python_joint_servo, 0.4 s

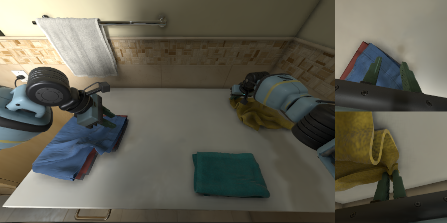R joints 110 30 -84 32 -100 55 11, 774 -421 808, 46 -5 -88, 12 99 0, 9. L joints 87 52 -44 122 75 -94 -13, 494 220 918, 28 -26 -92, -92 -34 -18, 39. Torso joints 355. Base. Head 0 46. Camera 213 0 1258, 70 0 -72, 0 -100 0
right.servo_j([1.923, 0.519, -1.466, 0.556, -1.750, 0.963, 0.187])
right.gripper.move(0.009)
left.servo_j([1.524, 0.904, -0.770, 2.125, 1.314, -1.643, -0.235])
left.gripper.move(0.039)
torso.move(0.355)
base.move(0.000, 0.000, 0.000)
head.move(0.001, 0.798)

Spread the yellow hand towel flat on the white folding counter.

right.servo_j([2.012, 0.566, -1.467, 0.663, -1.743, 1.097, 0.178])
right.gripper.move(0.005)
left.servo_j([1.525, 0.903, -0.771, 2.124, 1.313, -1.643, -0.235])
